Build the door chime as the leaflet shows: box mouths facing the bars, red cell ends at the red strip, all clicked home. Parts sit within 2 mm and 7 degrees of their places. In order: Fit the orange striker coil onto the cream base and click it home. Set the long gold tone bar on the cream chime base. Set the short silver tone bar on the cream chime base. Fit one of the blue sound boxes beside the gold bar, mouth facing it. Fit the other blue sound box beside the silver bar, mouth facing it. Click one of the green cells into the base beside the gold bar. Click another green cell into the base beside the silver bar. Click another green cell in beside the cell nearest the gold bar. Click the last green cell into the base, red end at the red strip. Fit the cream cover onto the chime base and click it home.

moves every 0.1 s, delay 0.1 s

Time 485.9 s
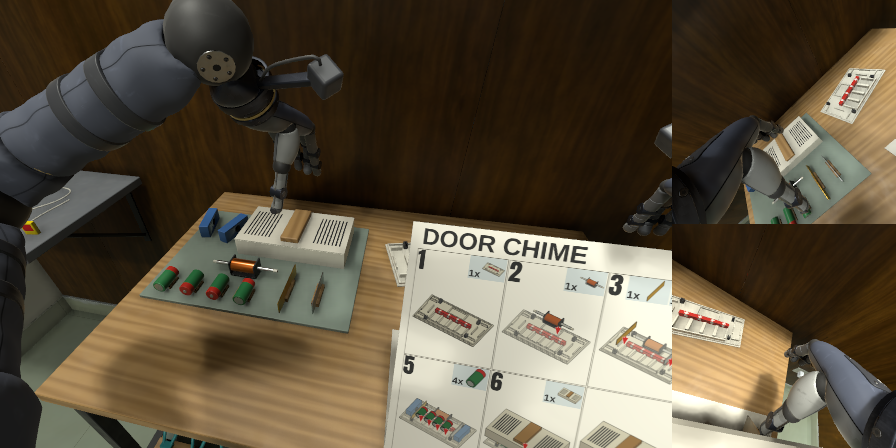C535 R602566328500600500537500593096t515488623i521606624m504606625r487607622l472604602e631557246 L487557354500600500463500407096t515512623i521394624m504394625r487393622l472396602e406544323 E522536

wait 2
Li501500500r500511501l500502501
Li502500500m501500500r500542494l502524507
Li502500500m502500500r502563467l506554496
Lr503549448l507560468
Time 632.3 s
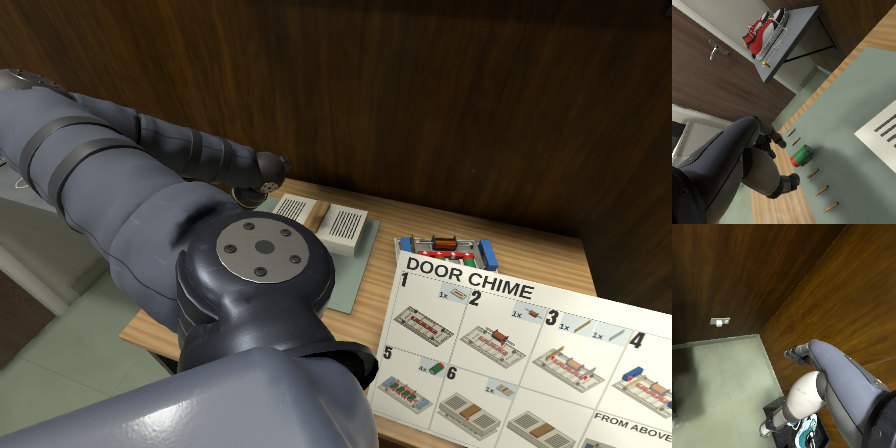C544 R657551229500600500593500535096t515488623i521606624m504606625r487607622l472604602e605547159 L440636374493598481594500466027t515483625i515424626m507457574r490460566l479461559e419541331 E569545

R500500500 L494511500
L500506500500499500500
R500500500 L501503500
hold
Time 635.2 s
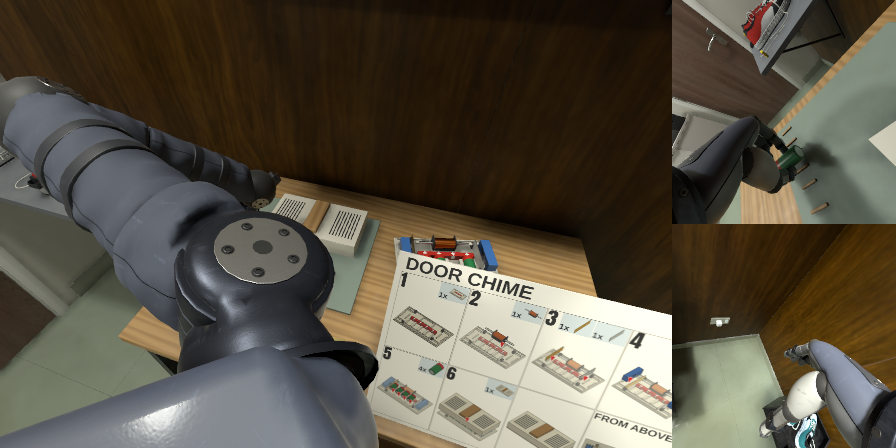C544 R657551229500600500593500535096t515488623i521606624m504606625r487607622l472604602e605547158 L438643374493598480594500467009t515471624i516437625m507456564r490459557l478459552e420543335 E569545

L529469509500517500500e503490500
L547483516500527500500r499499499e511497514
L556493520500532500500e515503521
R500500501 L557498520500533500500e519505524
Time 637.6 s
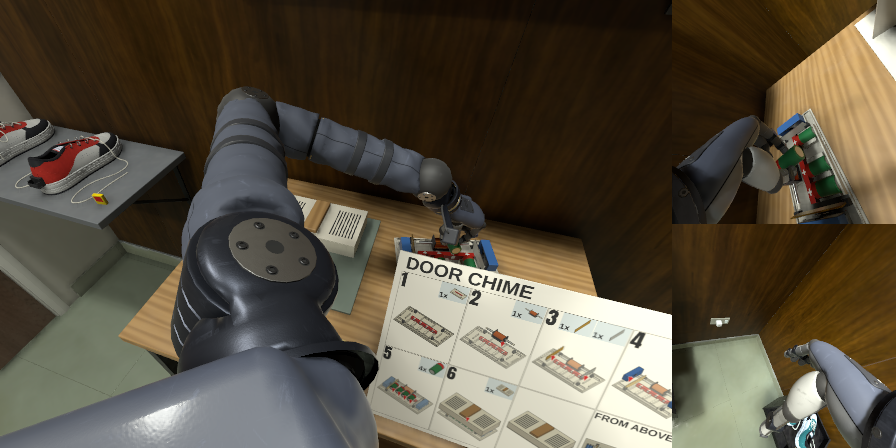C544 R657551229500600500594500535096t515488623i521606624m504606625r487607622l472604602e605546159 L571634369499598520400499500010t515471624i516437625m507455563r490458556l478458551e472559366 E569545

L509520496e513508501
L501514498500502499500e505505500
L498507500500500499500
L499503501
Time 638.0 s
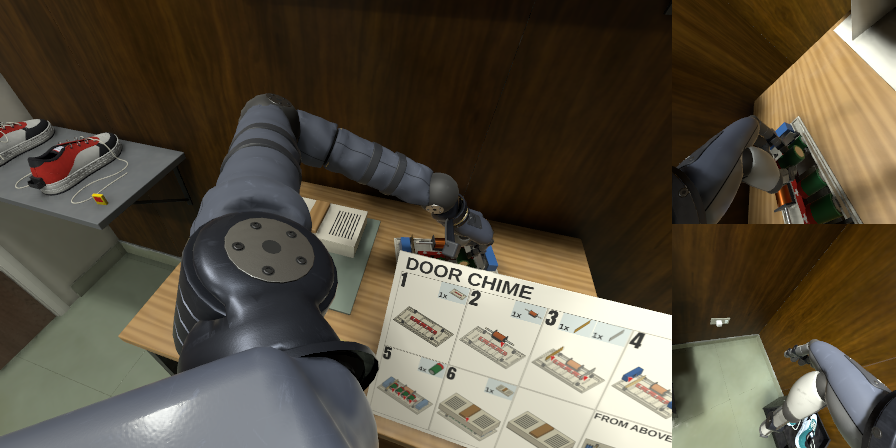C544 R657551229500600500593500536096t515488623i521606624m504606625r487607622l472604602e605546159 L573641368501598521400500506010t515471624i516437625m507455563r490458556l478458551e476561366 E569545

R500500498 L500501500
hold
hold
hold
R500500501
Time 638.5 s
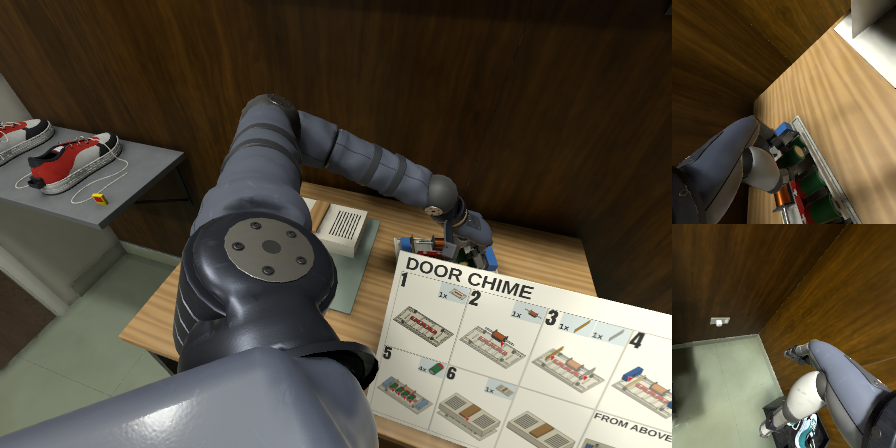C544 R657551229500600500593500536096t515488623i521606624m504606625r487607622l472604602e605546158 L574642368501598521400500506010t515471624i516437625m507455563r490458556l478458551e476561367 E569545

R500500501
L499503501501500500500
L497507502
L498510501501500500500
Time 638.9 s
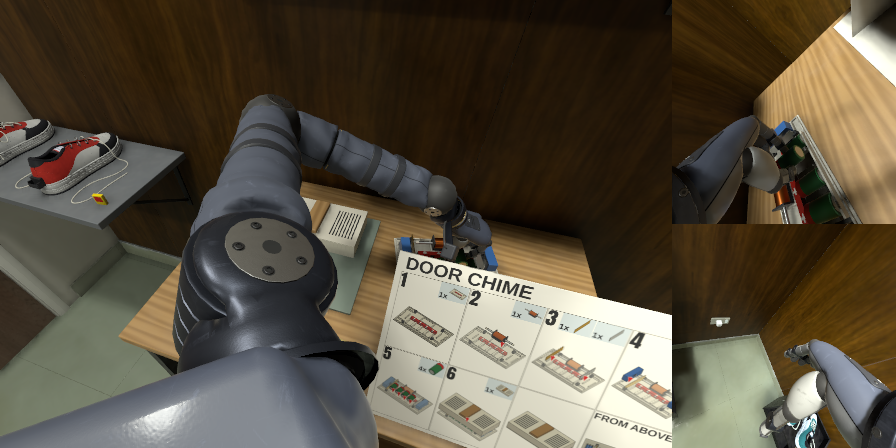C544 R657551229500600500594500535096t515488623i521606624m504606625r487607622l472604602e605546159 L573643369501598522400500505010t515471624i516437625m507455563r490458556l478458551e476562366 E569545

L499510500
L500509500
L500507500
L500505499
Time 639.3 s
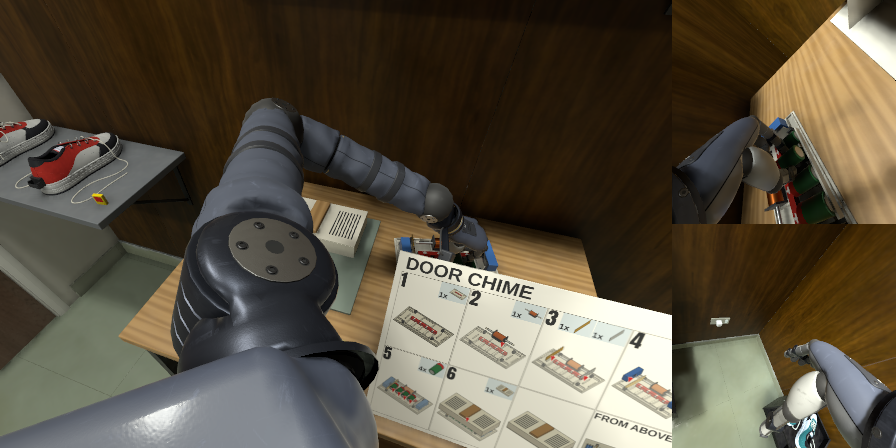C544 R657551229500600500593500535096t515488623i521606624m504606625r487607622l472604602e605546159 L573647369501598522400500505010t515471624i516437625m507455563r490458556l478458551e477563366 E569545

L500504499
L500503500
L499503500
L499502500
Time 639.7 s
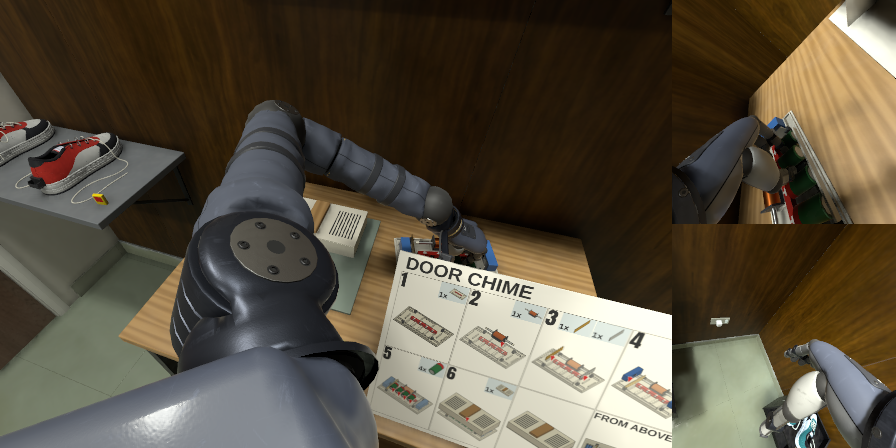C544 R657551229500600500593500535096t515488623i521606624m504606625r487607622l472604602e605546159 L573648369501598522400500506010t515471624i516437625m507455563r490458556l478458551e478563367 E569545

hold
hold
L499502500t501490498i501512497
Lt499500500i500501500
Lt500502500i500499500
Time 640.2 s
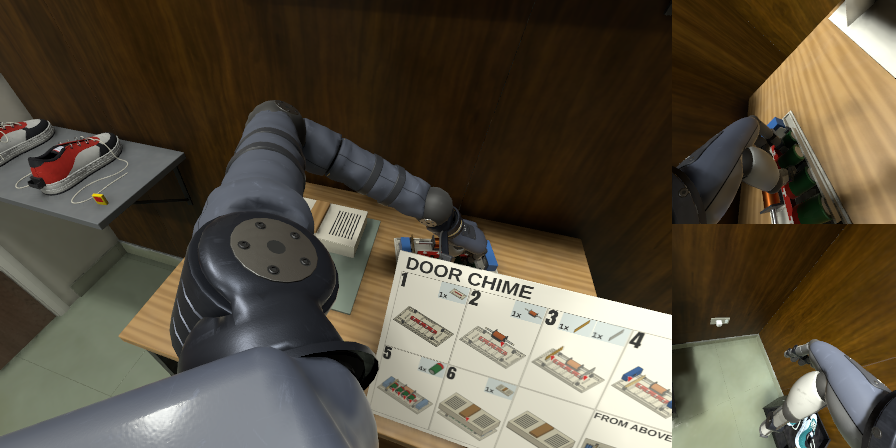C544 R657551229500600500593500535096t515488623i521606624m504606625r487607622l472604602e605546159 L573648368501598522400500505010t514471624i515436626m507455563r490458556l478458551e478564367 E569545

Lt500503500i500497500
L499501501t500504500
L498500501i500497500
L498499500i500497500
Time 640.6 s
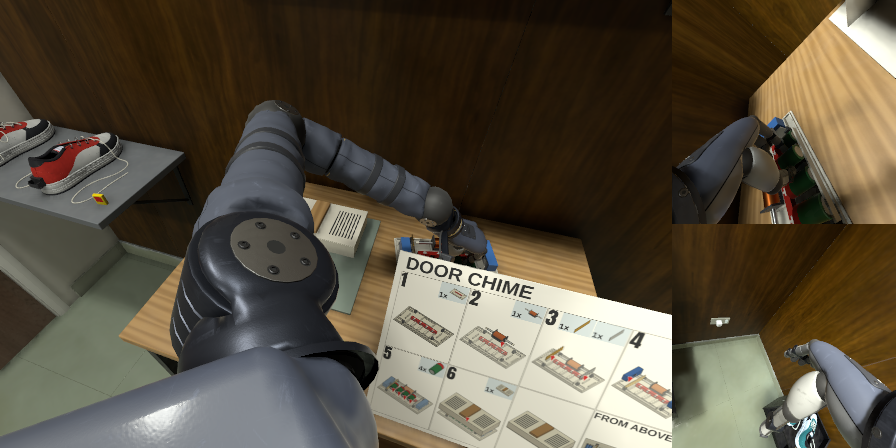C544 R657551229500600500593500535096t515488623i521606624m504606625r487607622l472604602e605546159 L573648368501598522400500505011t515471623i515435625m507455563r490458556l478458551e478564367 E569545

L498497500t500505501i500497500
L499491500t500506501
L499485500500498500500t500506501
L500488500498486500500m500500501r500500501l500500501
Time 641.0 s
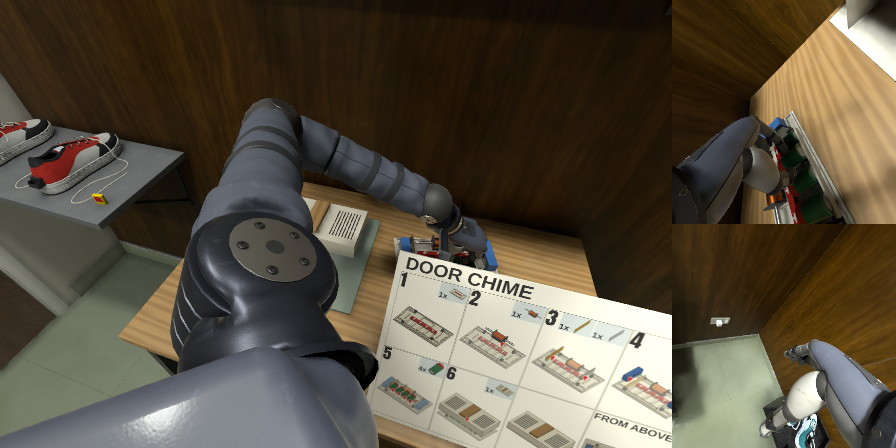C544 R657551229500600500593500535096t515488623i521606624m504606625r487607622l472604602e605546159 L572646368501598522400500505017t515475624i515432625m507455563r490458556l478458551e477563366 E569545

L502495500496472500500t500499500m500501505r500500503l500502504
R501500499 L503499500495461499500i500501500m500500506r500501504l500501503
L503499501494454497500m499500506r500502506l501502505
L502499502494451496500m499500506r500500504l501500503e522509500
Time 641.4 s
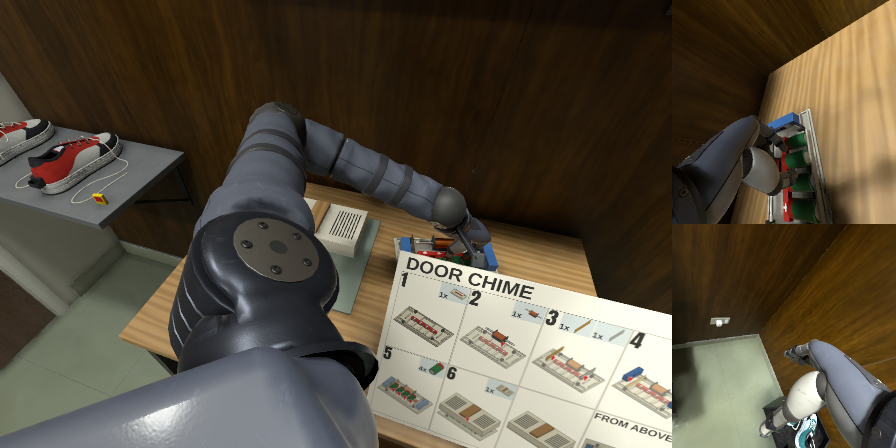C544 R657551229500600500593500535096t515488623i521606624m504606625r487607622l472604602e605546159 L573643368494599514408500461016t515475624i515432626m507456568r490458559l478460554e479564366 E569545

L500499501495450496500m500501504r500500504l500500503
L500498501497450495500m500500503l500500502
L500499500497451494500t500499500r500500502
L500500500498459495500r500500502l501500501
